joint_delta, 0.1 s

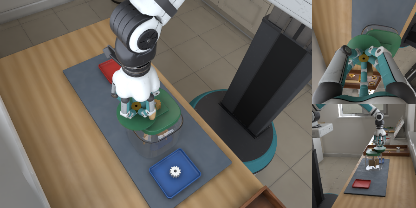R joints 2 48 82 0 50 -134, 685 -24 238, 0 -1 -100, -67 74 0, 20, tips 0 -19 146, 17 -6 146, 11 14 146, -10 14 145, -18 -6 146. Torso joints 826. Base. Camera 874 262 766, -37 -42 -83, -80 60 6

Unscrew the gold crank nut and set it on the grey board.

R500495501500503501485t500509495i486505492m496489494r507492494l513502493 B500500500
